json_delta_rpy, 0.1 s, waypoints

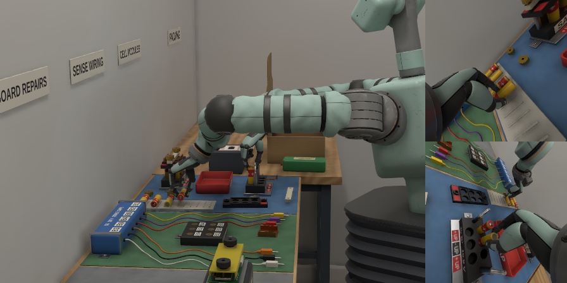R 561 -16 74, 0 -3 -100, 33 94 -3, 8, tips 13 25 104, 13 54 105, 6 38 53. L 630 227 37, 1 -1 -100, -86 -51 0, 6, tips 13 -26 104, 13 -52 105, 6 -37 58. Base. Camera -609 1670 588, 60 -77 -21, -79 -61 -2

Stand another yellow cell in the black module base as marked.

{"right": {"position": {"x": 0.0, "y": 0.0, "z": 4.0}, "rotation": {"roll": 0.7, "pitch": -0.1, "yaw": 0.0}, "grip": 0.16, "thumb": {"thumb_x": 0.0, "thumb_y": -3.9, "thumb_z": 0.0}, "index": {"index_x": 0.0, "index_y": 2.0, "index_z": 0.0}, "middle": {"middle_x": 0.0, "middle_y": 0.0, "middle_z": 1.0}}, "left": {"position": {"x": -25.5, "y": -32.4, "z": 40.0}, "rotation": {"roll": -9.8, "pitch": -4.4, "yaw": -2.9}, "grip": 0.00, "thumb": {"thumb_x": 0.9, "thumb_y": -11.5, "thumb_z": -3.0}, "index": {"index_x": 1.9, "index_y": 11.3, "index_z": -3.2}, "middle": {"middle_x": 0.0, "middle_y": 0.1, "middle_z": -2.3}}, "base": {"forward": -0.2, "left": -0.2, "turn_left": -0.1}}
